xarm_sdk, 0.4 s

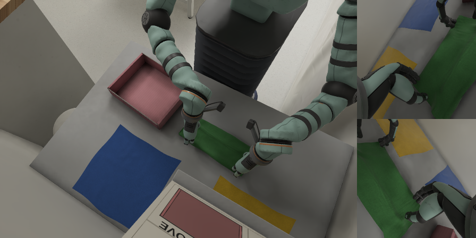R 455 67 842, -30 -6 -95, 92 23 -31, 34, tips 12 16 105, 18 64 106, 4 63 106. L 453 260 842, -30 5 -95, -93 19 30, 34, tips 12 -16 105, 18 -63 105, 3 -63 105. Base. Camera 674 181 1598, -28 -23 -93, -57 82 -3
right.set_servo_cartesian([455.3, 66.7, 842.0, -162.2, -0.8, 104.0])
right.set_gripper_position(361)
right.move_thumb(12.2, 16.5, 104.7)
right.move_index(17.6, 63.7, 105.9)
right.move_middle(3.6, 63.0, 105.5)
left.set_servo_cartesian([452.8, 260.0, 842.4, 162.3, -0.6, -101.2])
left.set_gripper_position(362)
left.move_thumb(12.5, -16.1, 104.7)
left.move_index(18.0, -63.0, 105.3)
left.move_middle(3.3, -62.9, 105.3)
base.move(0.0, 0.0, 0.0)

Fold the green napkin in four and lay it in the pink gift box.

right.set_servo_cartesian([457.4, 71.1, 847.5, -165.7, -1.2, 115.9])
right.set_gripper_position(360)
right.move_thumb(12.3, 16.1, 104.7)
right.move_index(17.6, 62.6, 105.9)
right.move_middle(3.4, 62.3, 105.5)
left.set_servo_cartesian([442.6, 251.5, 848.3, 165.7, -1.2, -113.9])
left.set_gripper_position(363)
left.move_thumb(12.6, -16.1, 104.7)
left.move_index(18.1, -63.1, 105.3)
left.move_middle(3.3, -62.5, 105.0)
